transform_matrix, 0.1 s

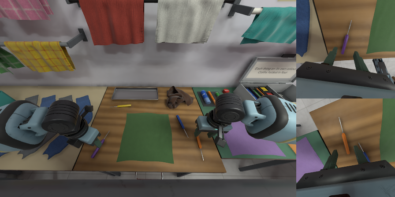R 380 -258 847, -1 -1 -100, 9 100 -2, 51. L 340 238 862, -1 0 -100, -31 -95 0, 51. Base. Head 0 48. Camera 192 0 1311, 67 0 -74, 0 -100 0
right matrix: -0.996 0.087 -0.009 0.380 0.087 0.996 -0.015 -0.258 0.008 -0.016 -1.000 0.847; gripper: 0.051
left matrix: 0.950 -0.311 -0.009 0.340 -0.311 -0.951 0.002 0.238 -0.009 0.001 -1.000 0.862; gripper: 0.051
base: 0.000 0.000 0.000
head: -0.002 0.839

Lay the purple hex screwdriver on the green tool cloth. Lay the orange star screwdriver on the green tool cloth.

right matrix: -0.996 0.088 -0.009 0.380 0.088 0.996 -0.015 -0.258 0.008 -0.016 -1.000 0.842
left matrix: 0.939 -0.344 -0.009 0.338 -0.344 -0.939 0.002 0.241 -0.009 0.001 -1.000 0.848
